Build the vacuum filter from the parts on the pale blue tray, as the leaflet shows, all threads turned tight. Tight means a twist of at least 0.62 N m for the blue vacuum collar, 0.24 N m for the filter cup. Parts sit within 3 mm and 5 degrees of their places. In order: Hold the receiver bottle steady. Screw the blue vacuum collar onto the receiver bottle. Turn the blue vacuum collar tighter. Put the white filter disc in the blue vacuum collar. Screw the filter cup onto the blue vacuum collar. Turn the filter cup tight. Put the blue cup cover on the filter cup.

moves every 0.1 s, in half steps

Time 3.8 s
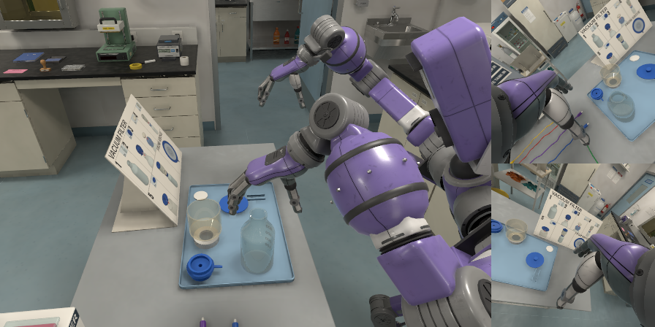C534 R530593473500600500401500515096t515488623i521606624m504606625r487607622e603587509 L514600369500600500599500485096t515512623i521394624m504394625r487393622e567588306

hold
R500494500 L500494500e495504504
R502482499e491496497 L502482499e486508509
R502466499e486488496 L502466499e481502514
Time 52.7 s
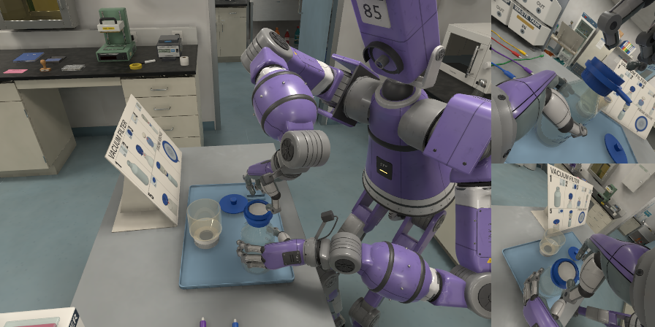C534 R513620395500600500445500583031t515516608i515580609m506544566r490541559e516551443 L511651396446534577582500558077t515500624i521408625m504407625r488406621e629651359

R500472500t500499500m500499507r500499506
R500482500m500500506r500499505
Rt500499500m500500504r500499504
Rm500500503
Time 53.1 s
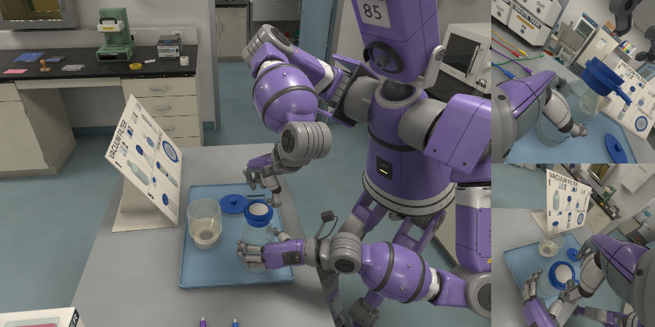C534 R513617395500600500445500583031t516515608i516579608m506543573r490540565e517549444 L511651396446534577582500558077t515500624i521408625m504407625r488406621e629651359

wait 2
R500500500i500501501
Rt501497506i500505508m499500508
Rt502489513i502515515m498509529 Li500518500r499505500
Rt500480515i504524513m499537546
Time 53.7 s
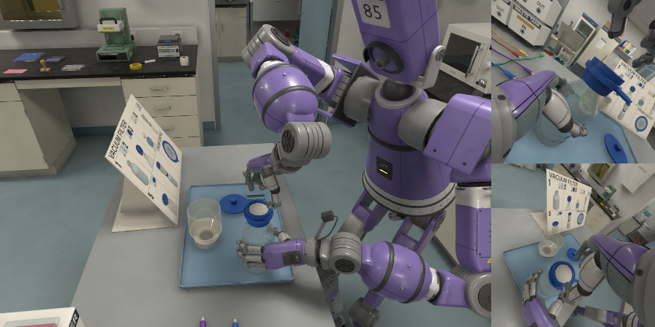C534 R513617395500600500445500583038t517511614i516586617m506543585r490540566e517549444 L511651396446534577582500558077t515500624i521408625m504407625r488406621e629651359

Rt497478509i507519507m500560540
Rt500484503i506508502m501546522
Rt501493500m502527503
Rt500497500i502501500m501512500
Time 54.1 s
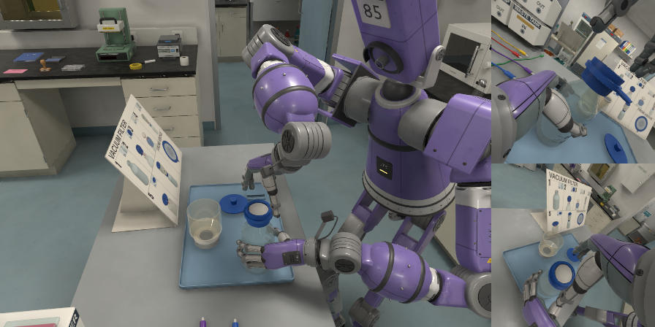C534 R513617395500600500445500583096t517489623i523603625m506600625r490540566e517549444 L511651396446534577582500558077t515500624i521408625m504407625r487407621e629651359

Rt499498500
hold
Ri500501500
R493496504500494500500
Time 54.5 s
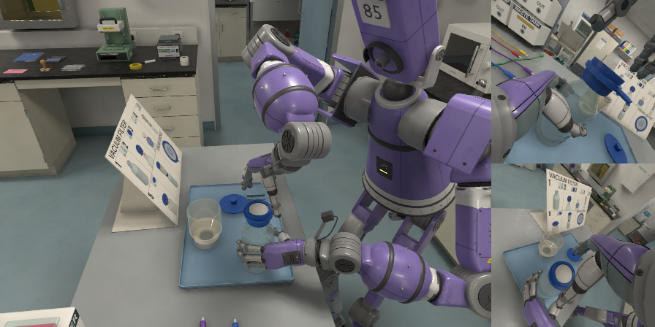C534 R513617395500600500444500583096t516488623i524606624m506606625r490540566e517549443 L511651396446534577582500558077t515500624i521408625m504407625r487407621e629651359

R480488511500482500500
R464482520500468500500
R451482530500454500500
R440488536500438500500
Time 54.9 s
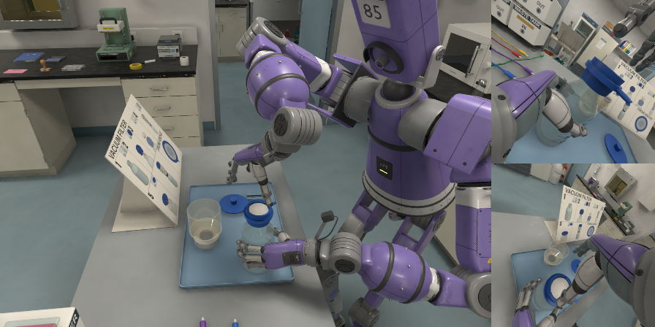C534 R504614400500600500424500565096t516488623i524606624m506606625r490540566e513546452 L511651396446534577582500558077t515500624i521408625m504407625r487407621e629651359

R431494541500426500500e467488601 Lt501466498r501506501
R431502541500420500500e468498611
R433506538500416500500e463520621
R434516538500416500500e459550629
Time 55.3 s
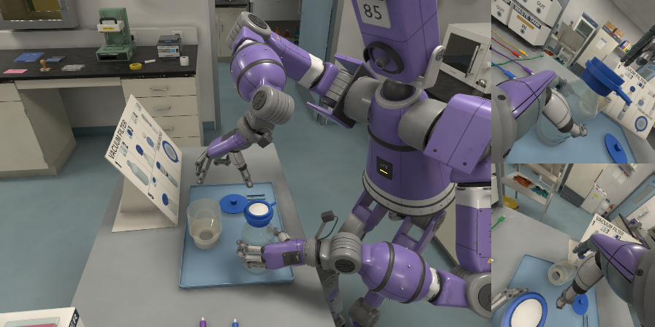C534 R490614408501600500401500511096t516488623i524606624m506606625r490540566e505547475 L511651396446534577582500558077t515500624i521408625m504407625r488407622e629651359

R434524538498418501500 Lr500505500
R438536537498422501500
R449542531499432503500
R465548522501444502500
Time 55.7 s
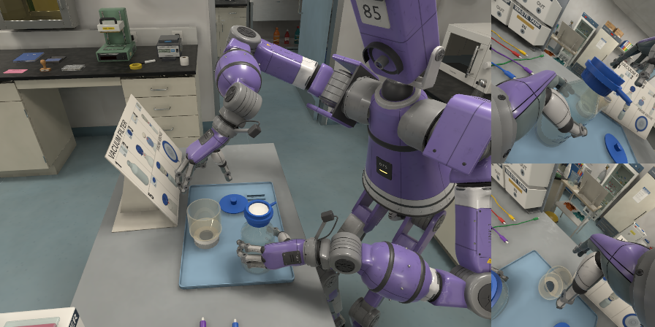C534 R478622415499600500409500459096t516488623i524606624m506606625r490540566e501559498 L511651396446534577582500558077t515500624i521408625m504407625r487406622e629651359

R479550513500456500500
R489544506497472499500
R494536502
R500522500500498500500
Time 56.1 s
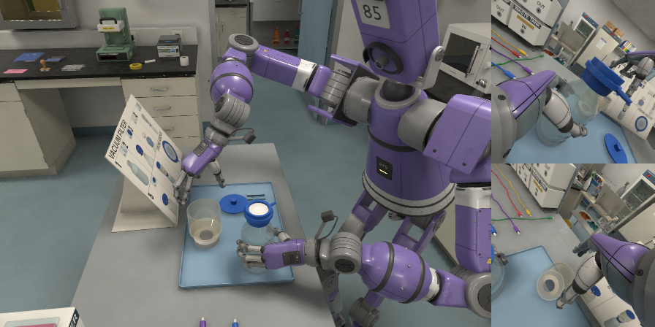C534 R476630416500600500417500444096t516488623i524606624m506606625r490540566e500566504 L511651396446534577582500558077t515500624i521408625m504407625r487407621e629651359

R500510500
hold
hold
hold
R500516500e499500496
